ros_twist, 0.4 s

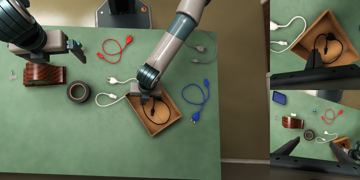R 704 -199 353, 0 0 -100, 0 100 0, 128. L 848 74 73, 29 -6 -95, 12 99 -2, 4. Camera 903 27 906, -14 2 -99, 9 100 0

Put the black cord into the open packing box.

right_twist: {linear: {x: 0.000, y: -0.001, z: 0.000}, angular: {x: 0.00, y: 0.00, z: 0.00}}
right_gripper: {position: 0.128}
left_twist: {linear: {x: 0.015, y: 0.006, z: -0.059}, angular: {x: 0.07, y: 0.01, z: -0.25}}
left_gripper: {position: 0.039}
